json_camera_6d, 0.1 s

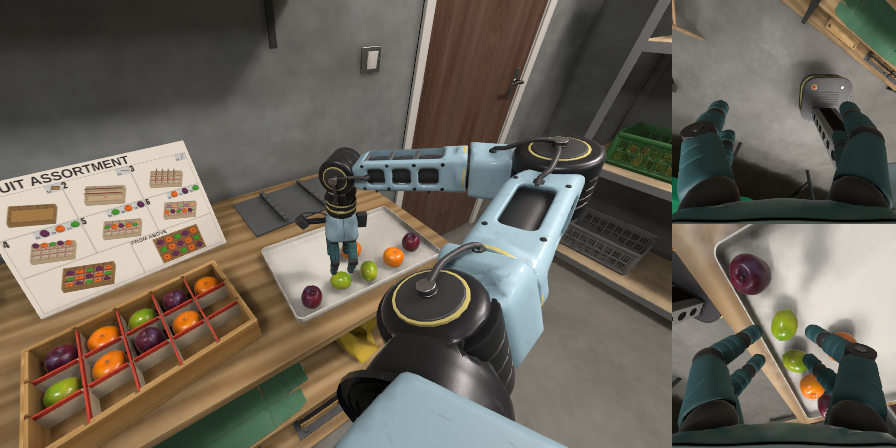R 10 79 645, 0 79 61, -14 -60 78, 44, tips 19 -30 131, 19 30 131, -19 30 131, -19 -30 131. L -417 391 -79, 0 79 61, 46 -54 70, 112, tips 19 66 131, 19 -66 131, -19 -66 131, -19 66 131. Base. Head -62 38. Camera 557, 0 -79 -61
{"right": {"position": [0.010, 0.079, 0.645], "rotation": [-0.990, 0.083, -0.110, -0.138, -0.605, 0.785], "gripper": 0.044, "thumb": [0.019, -0.030, 0.131], "index": [0.019, 0.030, 0.131], "middle": [-0.019, 0.030, 0.131], "ring": [-0.019, -0.030, 0.131]}, "left": {"position": [-0.417, 0.391, -0.079], "rotation": [-0.886, -0.284, 0.367, 0.464, -0.545, 0.699], "gripper": 0.112, "thumb": [0.019, 0.066, 0.131], "index": [0.019, -0.066, 0.131], "middle": [-0.019, -0.066, 0.131], "ring": [-0.019, 0.066, 0.131]}, "base": [0.000, 0.000, 0.000], "head": [-1.089, 0.660]}

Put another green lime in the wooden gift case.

{"right": {"position": [0.013, 0.081, 0.648], "rotation": [-0.990, 0.086, -0.115, -0.143, -0.604, 0.784], "gripper": 0.043, "thumb": [0.019, -0.030, 0.131], "index": [0.019, 0.030, 0.131], "middle": [-0.019, 0.030, 0.131], "ring": [-0.019, -0.030, 0.131]}, "left": {"position": [-0.417, 0.391, -0.079], "rotation": [-0.886, -0.283, 0.368, 0.464, -0.545, 0.698], "gripper": 0.112, "thumb": [0.019, 0.066, 0.131], "index": [0.019, -0.066, 0.131], "middle": [-0.019, -0.066, 0.131], "ring": [-0.019, 0.066, 0.131]}, "base": [0.000, 0.000, 0.000], "head": [-1.086, 0.660]}
